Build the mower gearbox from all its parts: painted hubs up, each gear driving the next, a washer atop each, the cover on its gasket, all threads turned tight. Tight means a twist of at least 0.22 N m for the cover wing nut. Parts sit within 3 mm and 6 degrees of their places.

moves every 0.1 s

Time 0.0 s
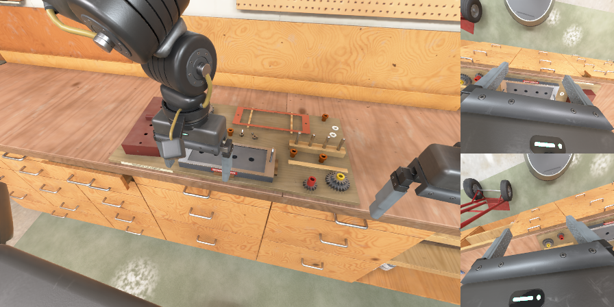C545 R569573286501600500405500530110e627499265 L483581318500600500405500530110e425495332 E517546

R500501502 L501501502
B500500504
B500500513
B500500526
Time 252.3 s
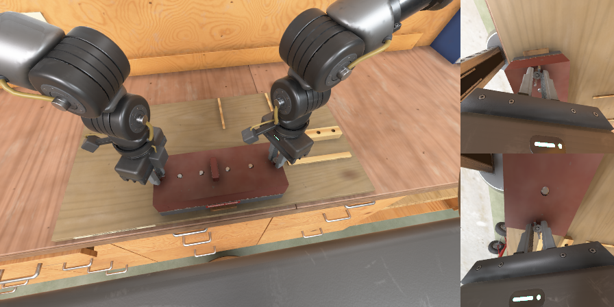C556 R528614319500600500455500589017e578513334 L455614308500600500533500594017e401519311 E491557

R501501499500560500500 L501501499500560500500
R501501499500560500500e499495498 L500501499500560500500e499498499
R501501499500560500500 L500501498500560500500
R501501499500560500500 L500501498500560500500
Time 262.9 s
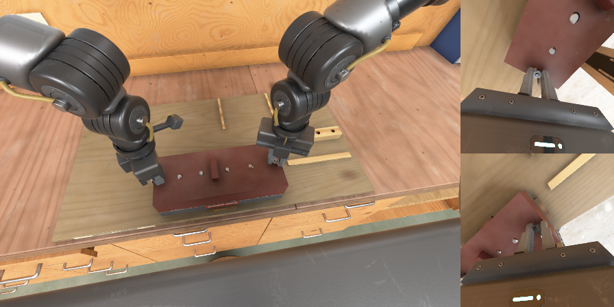C556 R528615319500600500595500470016e576511334 L455614308500600500543500410016e400521312 E491557

R500501498500516500500 L499501499500516500500
R500501498500517500500 L499501499500517500500
R500501499500517500500 L499501499500516500500
R500501499499513500500e501496498 L499501499500513500500
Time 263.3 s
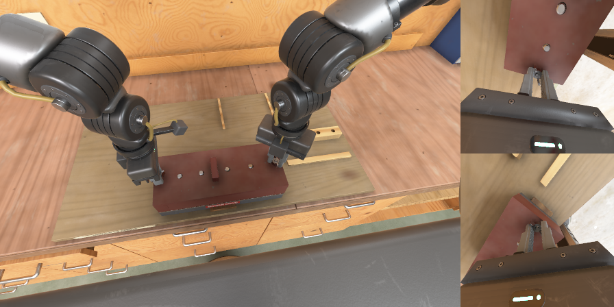C556 R528614319500600501587500450017e576511334 L455614308501600500522500403016e400520312 E491557

R500501499499509500500 L499501499500509500500
R500501499500507500500 L500501499500506500500
R500501499500506500500 L500501499500506500500
R500501499500506500500 L500501499500506500500
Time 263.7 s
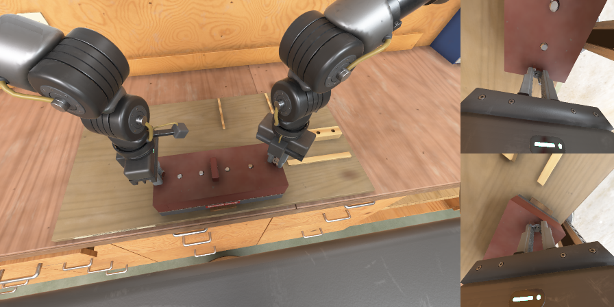C556 R528614319500600500582500443017e576511333 L455614308501600500514500401016e400521312 E491557

R500501499500507500500 L500501499500506500500
R500501499500507500500 L500501499500506500500
R500501499500507500500 L500501499500506500500
R500501499500498500500 L500501499500498500500
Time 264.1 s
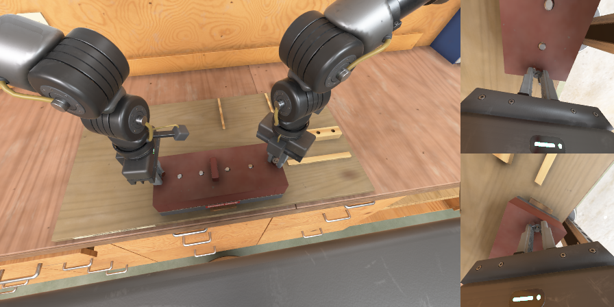C556 R528614319500600500578500437017e576511333 L455614308501600500508500400016e400521312 E491557

hold
hold
hold
hold
L500501499500507500500
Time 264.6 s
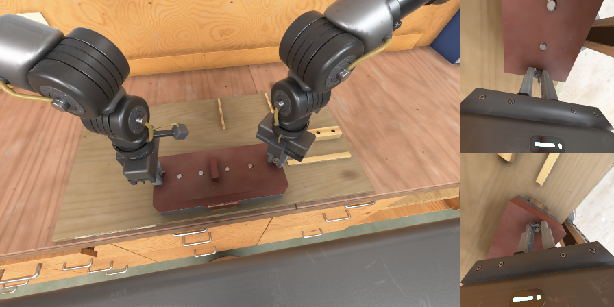C556 R528614319500600500580500440016e576511333 L455614308501600500511500401016e400521312 E491557

L500501499500513501500
L500501499500517501500
L500501499500517501500
L500501499500499500500
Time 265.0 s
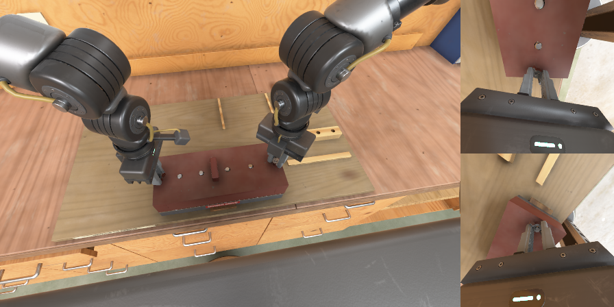C556 R528614319500600500580500440016e576511333 L455614308500600500493500400017e400521312 E491557

hold
hold
hold
hold
R500501499500500500513 L500501499500500500513
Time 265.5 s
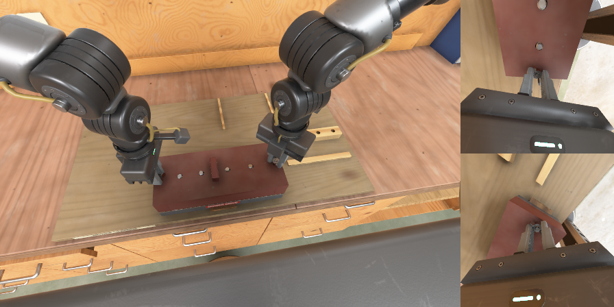C556 R528614319500600500580500440016e576511333 L455614308500600500499500400016e400521312 E491557

hold
hold
hold
hold
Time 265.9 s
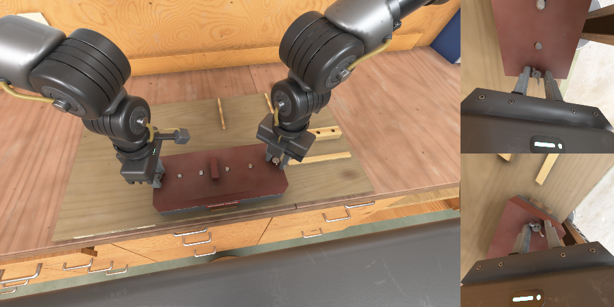C556 R528614319500600500580500440029e576511334 L455614308500600500499500400029e400521312 E491557

R500497501 L500497501
R500491500 L499491500
R500479500 L499479500
R501468499500500500540 L498468499499500501540
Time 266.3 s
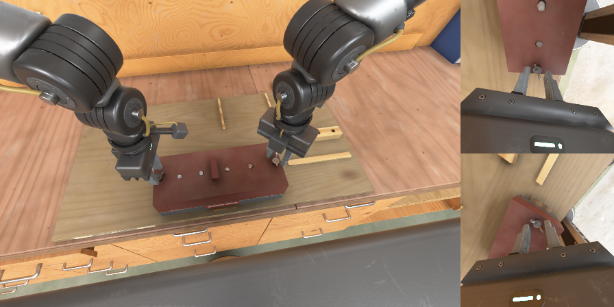C556 R528609319500600500580500440029e578508332 L455608308500600500499500400029e399518310 E491557

R511461501500500500540 L490462498500500501540
R524461503500500500540 L477461495500500500540e473467469
R533467505500500500540 L468467494500500500540
R535475505500500500540e545485471 L464475494499500500540e464479464
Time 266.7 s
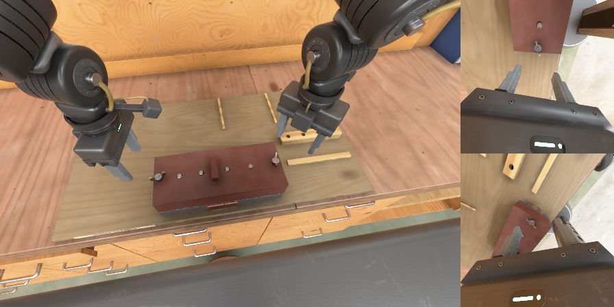C556 R537594321499600501580501440075e591498322 L446593307500600500499500400069e390506300 E491557

R530484504499500499540 L470484495499500500540e473483470
R521490504499500499528 L479490497500500500534e483484476
R511495503 L490496498e493489486
L496500500
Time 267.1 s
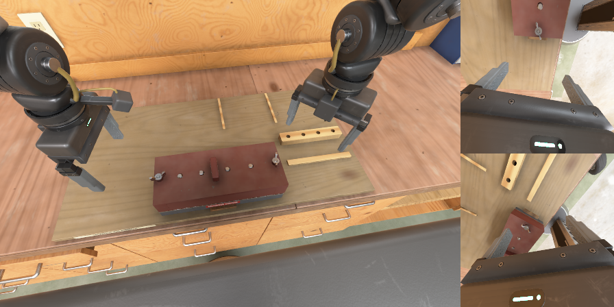C556 R545589322500600500580500440110e602496315 L438589305500600500499500400110e382501291 E491557

hold
hold
hold
hold
